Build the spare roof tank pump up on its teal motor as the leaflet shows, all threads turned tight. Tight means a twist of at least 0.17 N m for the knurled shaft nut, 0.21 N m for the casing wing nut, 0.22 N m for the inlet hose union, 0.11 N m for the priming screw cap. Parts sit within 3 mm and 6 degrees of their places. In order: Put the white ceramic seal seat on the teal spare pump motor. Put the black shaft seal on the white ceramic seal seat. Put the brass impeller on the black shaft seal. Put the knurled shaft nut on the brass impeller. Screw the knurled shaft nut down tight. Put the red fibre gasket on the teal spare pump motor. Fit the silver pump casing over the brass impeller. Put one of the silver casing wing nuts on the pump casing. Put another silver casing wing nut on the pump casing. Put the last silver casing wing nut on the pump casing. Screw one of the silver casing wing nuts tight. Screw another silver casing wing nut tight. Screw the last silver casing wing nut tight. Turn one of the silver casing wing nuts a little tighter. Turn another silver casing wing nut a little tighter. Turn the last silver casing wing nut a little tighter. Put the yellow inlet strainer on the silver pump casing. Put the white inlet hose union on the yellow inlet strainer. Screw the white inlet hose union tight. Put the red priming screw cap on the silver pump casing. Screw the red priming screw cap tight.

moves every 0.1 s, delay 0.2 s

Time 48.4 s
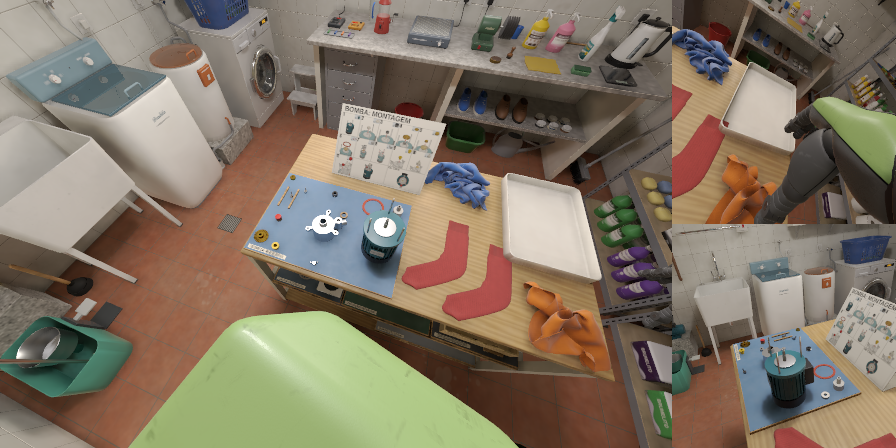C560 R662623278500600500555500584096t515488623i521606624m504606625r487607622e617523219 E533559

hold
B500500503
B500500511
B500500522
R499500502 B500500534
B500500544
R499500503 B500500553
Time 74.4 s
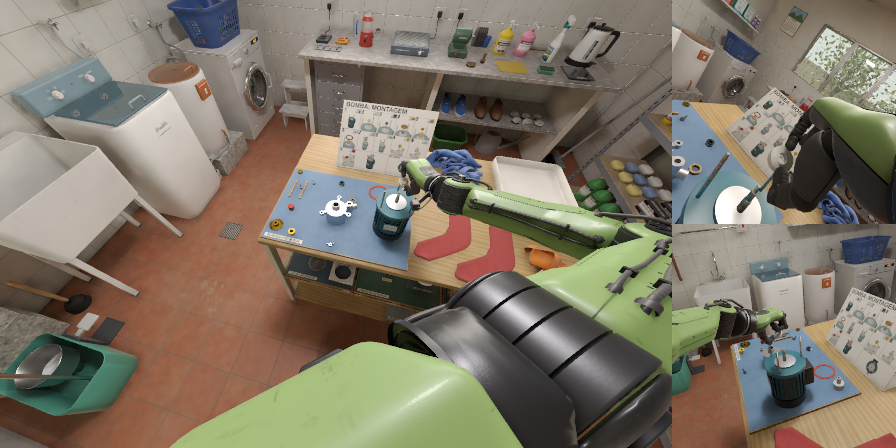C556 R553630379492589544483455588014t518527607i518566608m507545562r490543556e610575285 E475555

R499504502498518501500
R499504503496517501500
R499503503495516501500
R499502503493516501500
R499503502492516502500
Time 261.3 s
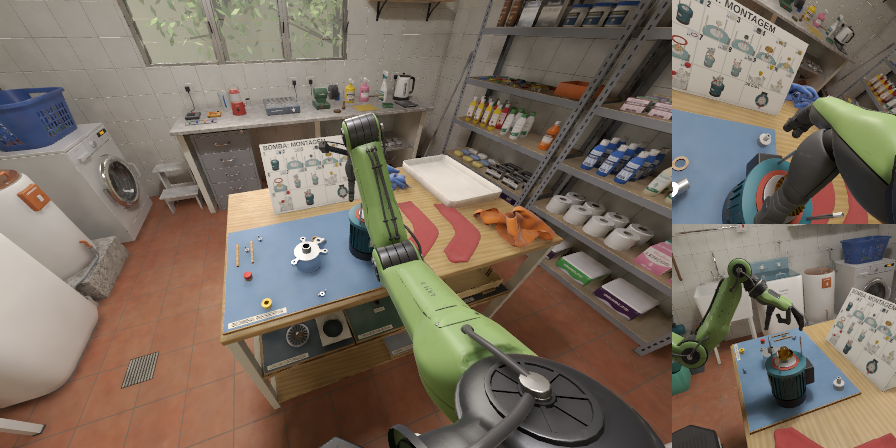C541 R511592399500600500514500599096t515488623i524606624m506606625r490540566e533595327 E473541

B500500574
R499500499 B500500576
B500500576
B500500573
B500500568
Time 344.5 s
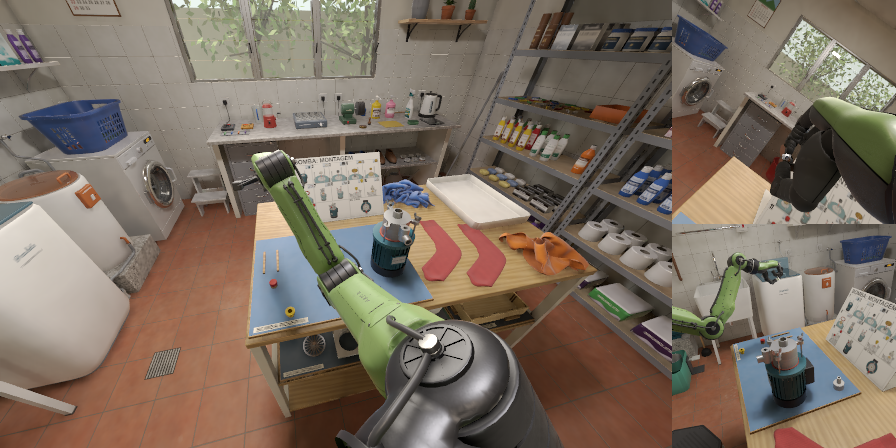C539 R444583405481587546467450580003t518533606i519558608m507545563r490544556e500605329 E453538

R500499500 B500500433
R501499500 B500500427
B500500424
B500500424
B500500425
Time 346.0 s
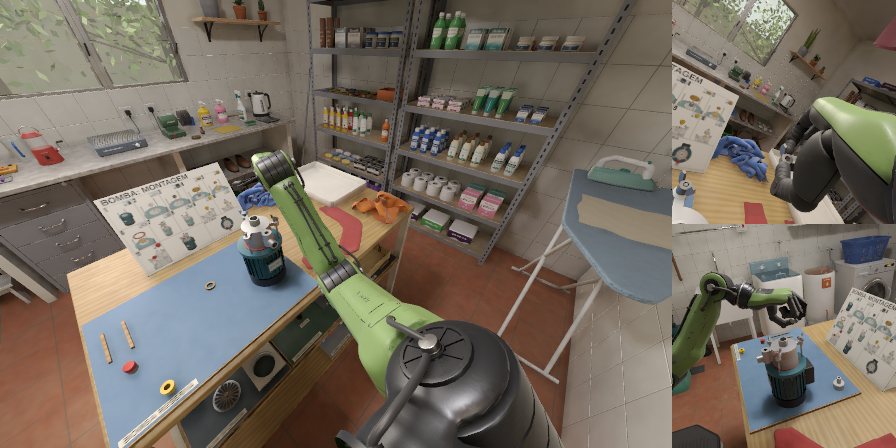C539 R444583405480587546467450580003t518533606i519558608m507545563r490544556e501605329 E453538

hold
E501500
E516503
E542507
E566512
E574513
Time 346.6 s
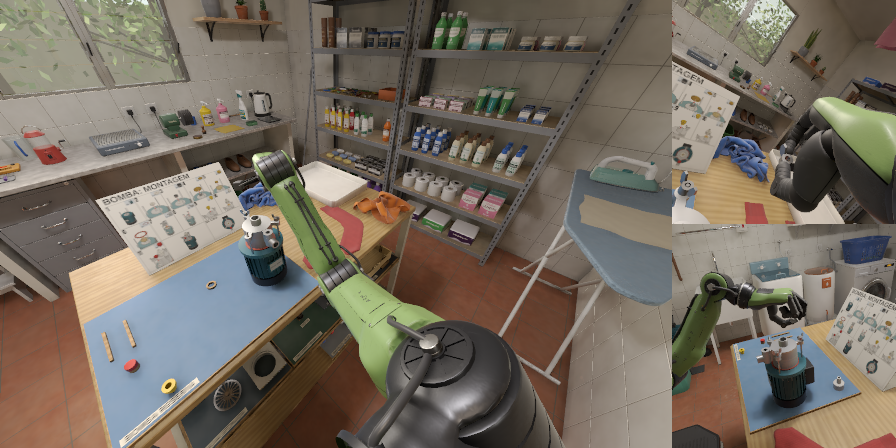C539 R446583406481587546468450580003t518533606i519558608m507545563r490544556e503605329 E454538

E559511
hold
hold
hold
hold
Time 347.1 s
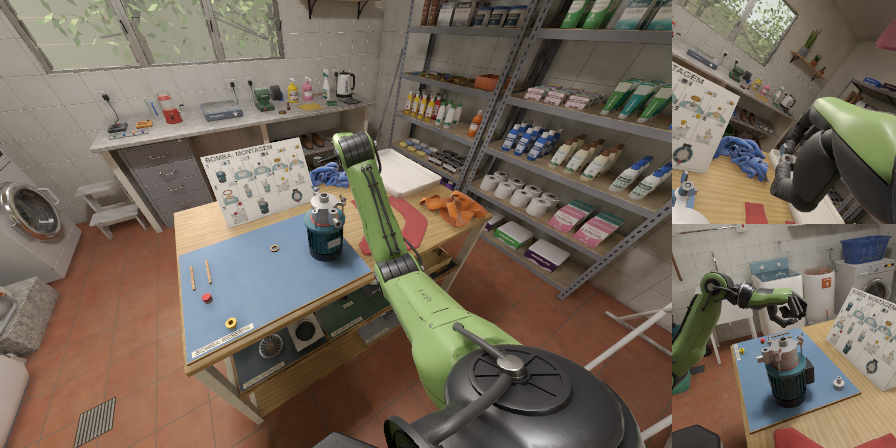C542 R504582414496587550494450586003t518533606i519558608m507545563r490544556e534604323 E472542

hold
hold
R499501498
R494505491498500502500
R488511482496500503500
R482517475492500505500
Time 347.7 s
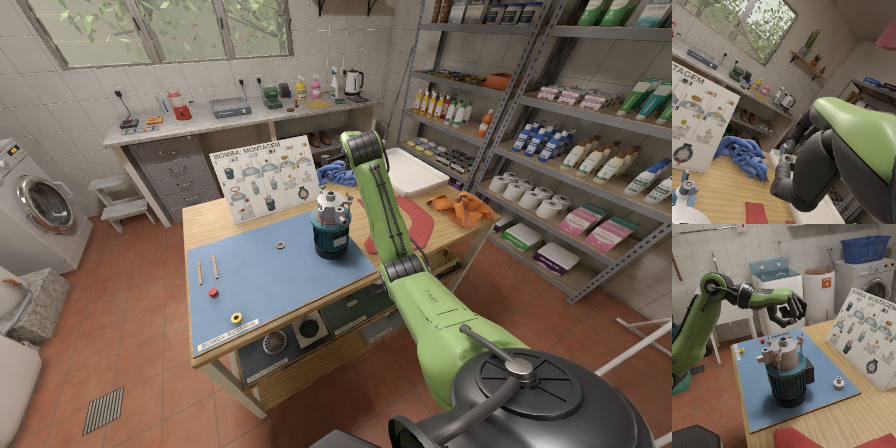C543 R506582413497587550495450587003t518533606i519558608m507545563r490544556e535604323 E473542

R478523471487500505500
R479523473485501505500
R482521477484502505500
R486517482484503504500
R488513485484504503500
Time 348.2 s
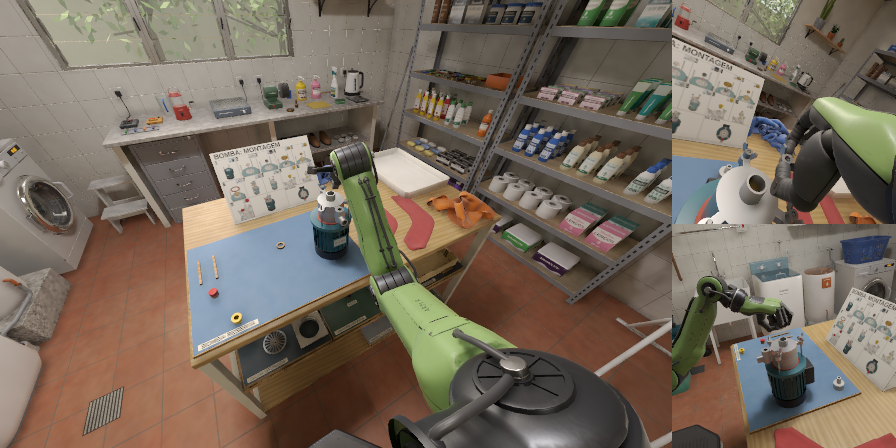C543 R497593399489594532500468595003t518533606i519558608m507545563r490544556e530609319 E473542

R488512486484504504500
R488512485485505504500
R489511485489504504500
R492508487494503503500
R495504492497501502500
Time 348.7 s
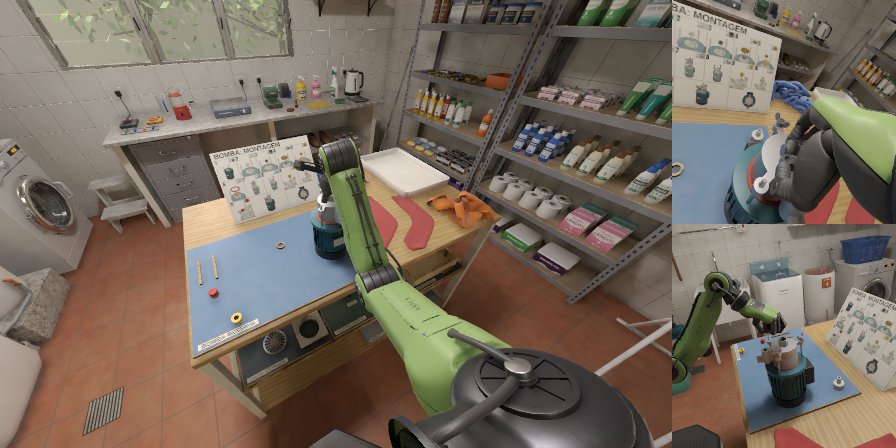C543 R490601390483598506509496599003t518533606i519558608m507545563r490544556e522608319 E473542

R498501497
hold
hold
R498502498500499500500
R496505495500498500500
R497506496
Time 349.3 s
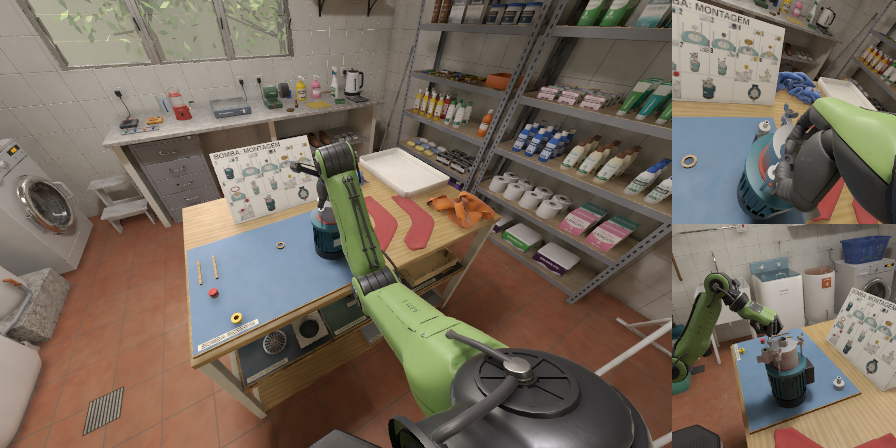C543 R488602387481598502511500599003t518533606i519558608m507545563r490544556e520608318 E473542

R499505499
R500504500
R500504500
R499504500
R499504500
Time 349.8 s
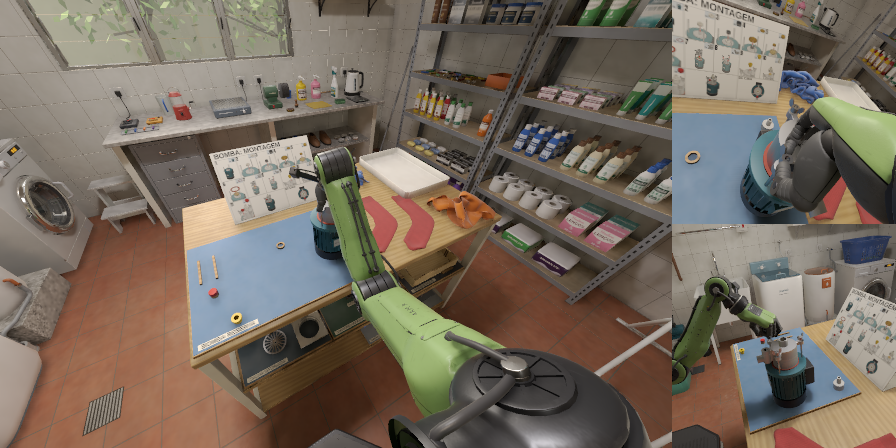C543 R487605385481598502509500600003t518533606i519558608m507545563r490544556e520610316 E473542

R500504500
R500504500500499499500
R499502499500496497500t501502499
R499499499500492494500
R499499500500489492500
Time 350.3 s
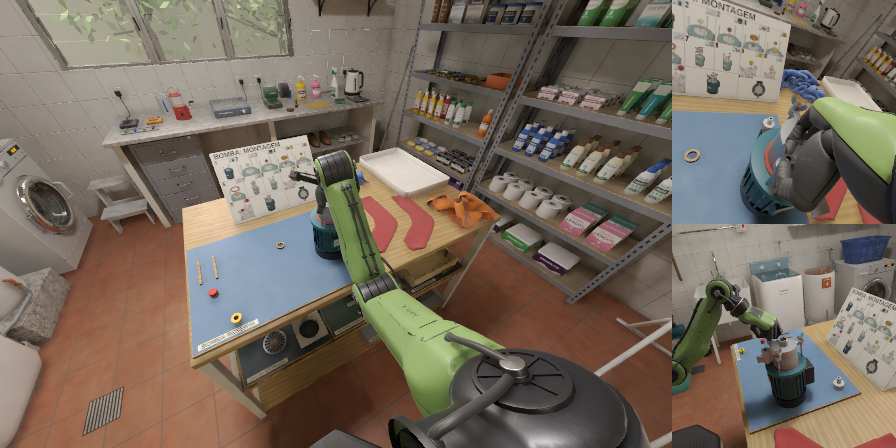C543 R487607386482598502508500600002t518534606i519557607m507545563r490544556e520611315 E473542

R499499499500488491500
R499499499500489492500
R499499499501490493500
R499501499501494496500
R500502499
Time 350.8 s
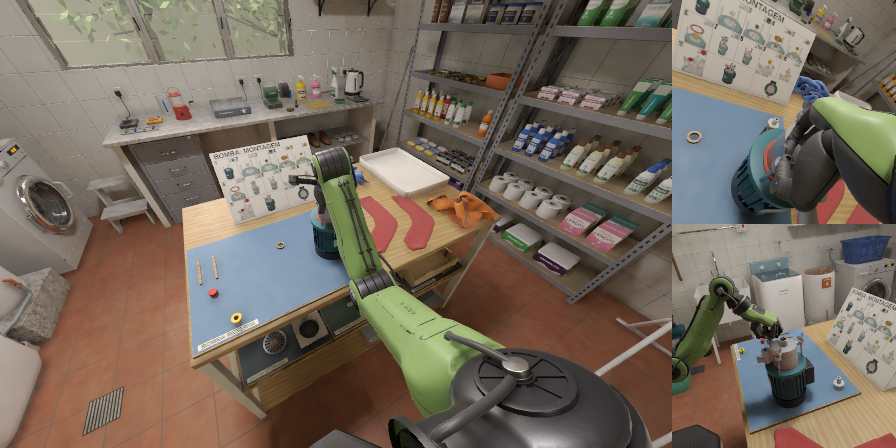C543 R487607385496600499488500599002t518534606i519557608m507545563r490544556e519610316 E473542

R500502499
hold
hold
hold
Rt500501500i501495497
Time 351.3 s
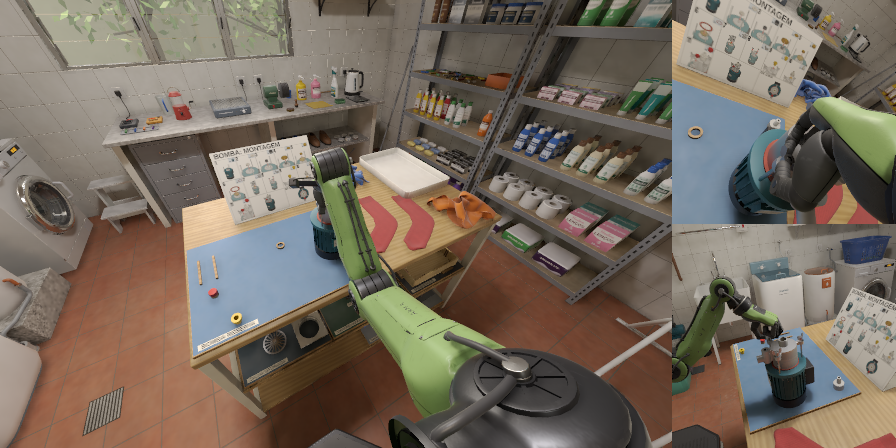C543 R487608386498600500485500599002t518534606i519557608m507545563r490544556e518610316 E473542

Ri500498499
Rt500499500i500501500
Rt500498500i500502500
Rt500496501i500503500
Rt500495500i500504500
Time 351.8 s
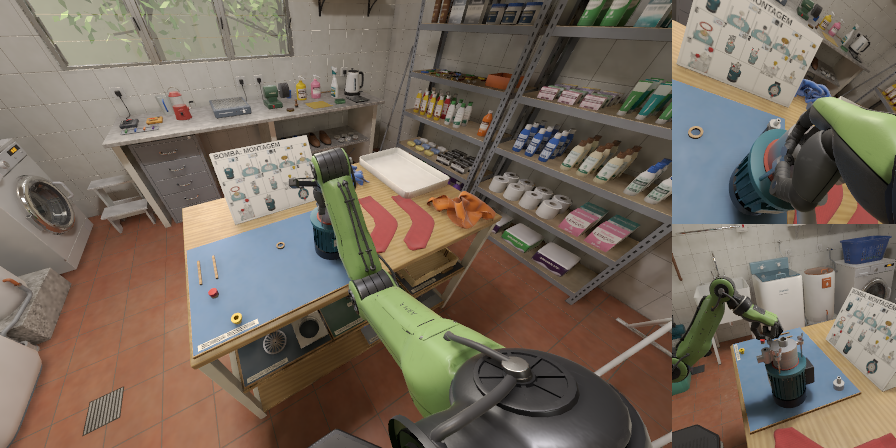C543 R487608385498600500485500599004t518533606i519559608m507545563r490544556e518610316 E473542

Ri499507500m500499505r500498504
Rt499498499m500498507r500497506
Rt499499500i499503500m500498508r500497507
Rm500500506r500499505
R500499500r500500504
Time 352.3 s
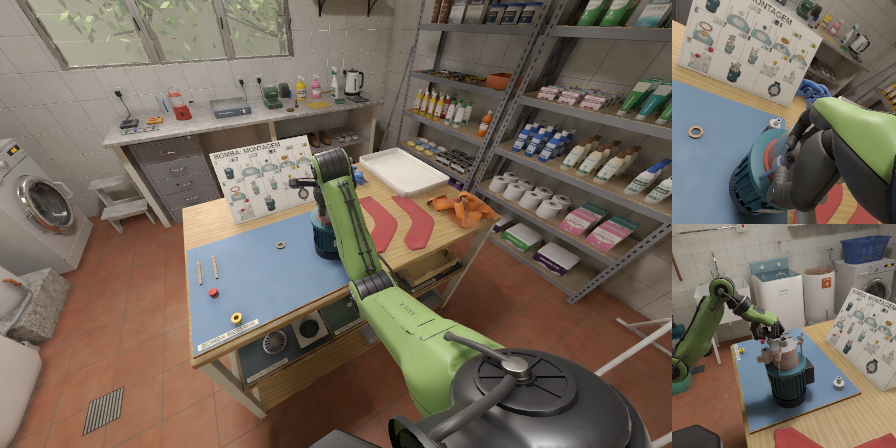C543 R487608385498600500485500599012t518528606i518566608m507543569r490541561e519610316 E473542

R500497500m499501502
R500493500
R500485500m500500501
R500479500
R500477500500499500500
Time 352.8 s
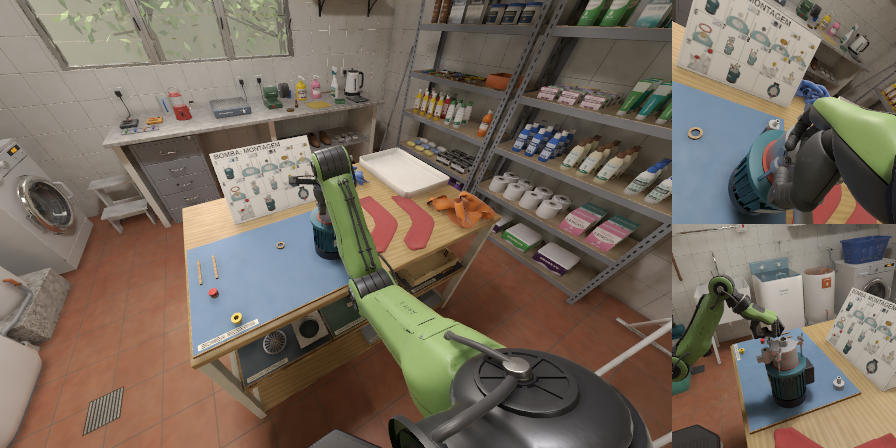C543 R487605385498600500485500599013t517527606i518566608m506544573r490540566e518609317 E473542

R499479500
R499487500
hold
hold
hold
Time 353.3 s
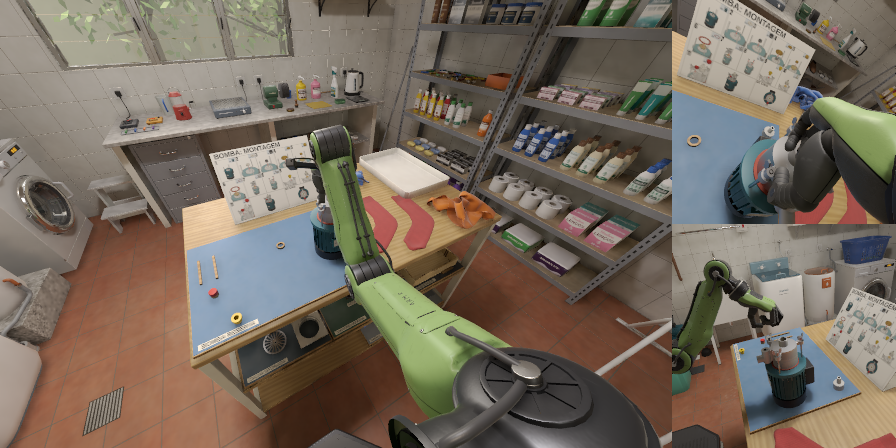C543 R487596386498600500484500599013t517527606i518566608m506543574r490540566e516603321 E473542

Rt504502501i499504502m500500501
Rt525515502i499517509m499499515r500499507
Rt543533495i501551505m497528545r498508534
Rt543549482i507561494m497581544r495549553
Rt521555470i510554481m499602514r492593531
Rt496548469i508524487m501576486r492594496
Rt488529481i504509492r498557477
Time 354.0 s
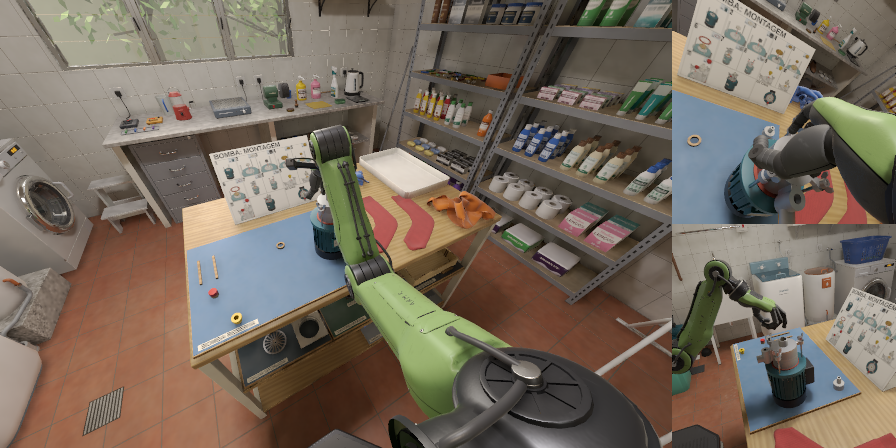C543 R487596386498600500484500599021t560557604i518614615m504572621r488550603e516603321 E473542

Rt491511493i501501499m500506495
Rt496497506i501494506m500481511r502495504
Rt494488514i502486512m500425514r504446522
Rt486482517i502475518m501398476r507403499
Rt477481514i502481512m501422442r507410456
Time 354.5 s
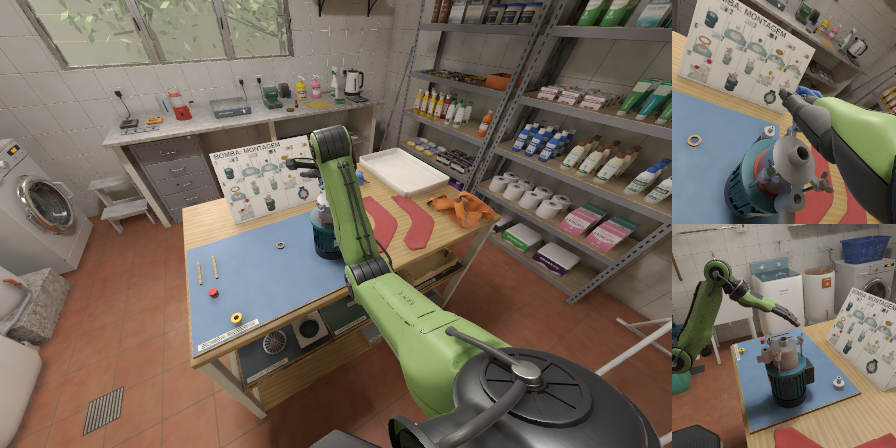C543 R487596386498600500484500599023t558602575i526639602m504642612r482642600e516603321 E473542

Rt482487507r501450442
R500499500i500492504r500490462
Rt497497500m500500493r501500486
Rt499498501i500496502r500501494
R500498500t500498500
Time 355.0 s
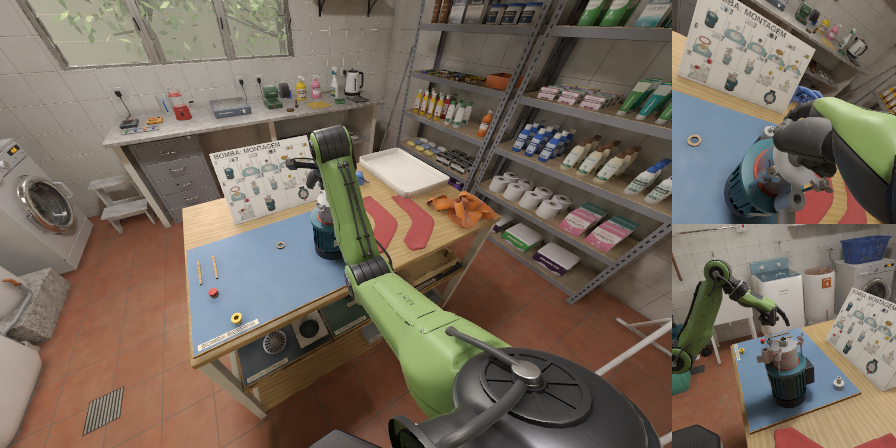C543 R487596386498600500484500599000t534580594i529614620m505540566r490537564e516603321 E473542

R500491500e500491500
R500483500t500499500e500483500
R500476499e500478501
R500476499e499477501
R500477500e500477501
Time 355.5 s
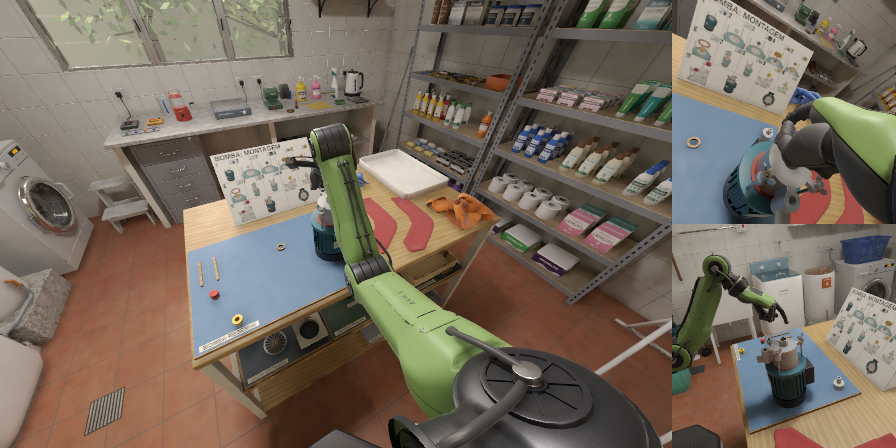C543 R487595386498600500484500599000t533578594i529610622m505540564r490538559e516603321 E473542

R500481500e500480499
R500488500e501485498
hold
hold
R500500500
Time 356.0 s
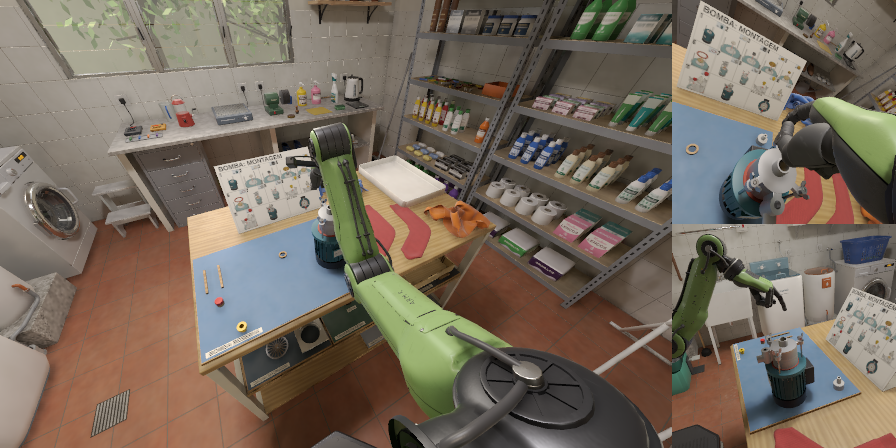C543 R487595386498600500484500599000t533578594i529610622m505540564r490538559e516603321 E473542

hold
hold
R505508493500501500500
R511518486501502500500
R515528481502503499500
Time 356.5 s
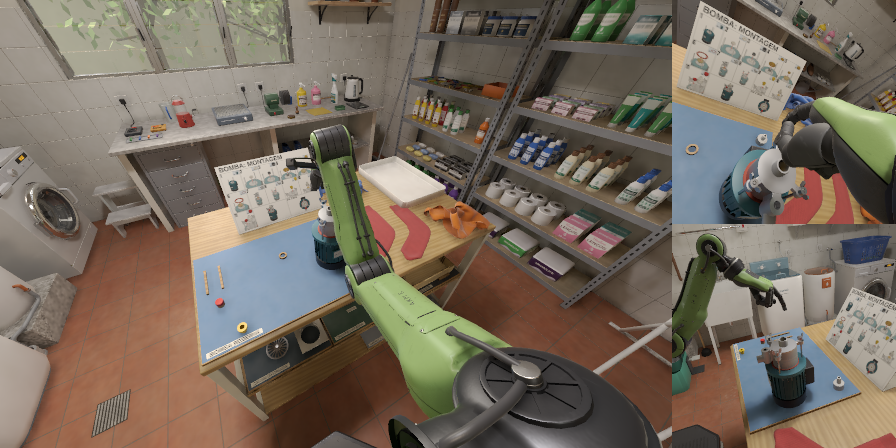C543 R487596385498600500484500599000t533578594i529610622m505540564r490538559e516603321 E473542

R517533479502503499500
R515528481502503499500
R510519486
R505509493500501500500
R501503498
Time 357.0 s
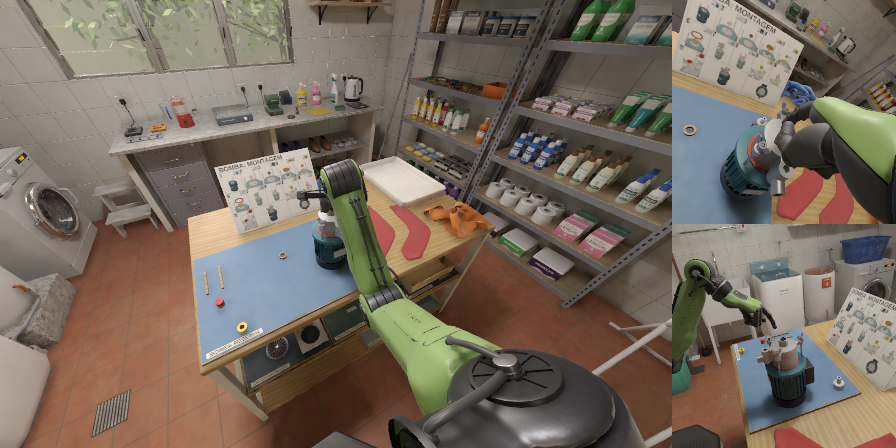C543 R495609376499600503489497599000t533578594i529610622m505540564r490538559e525617311 E473542

R500500500
hold
R500500500
R498505498500499500500
R496511497500498500500
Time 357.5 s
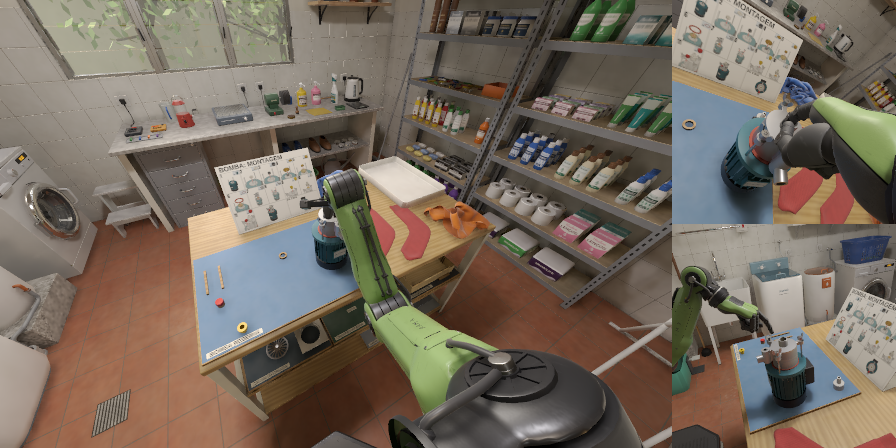C543 R496612374500600503490497599000t533578594i529610622m505540564r490538559e527619309 E473542

R497515497500498500500
R499515498
R501510496
R502503493
R502500493
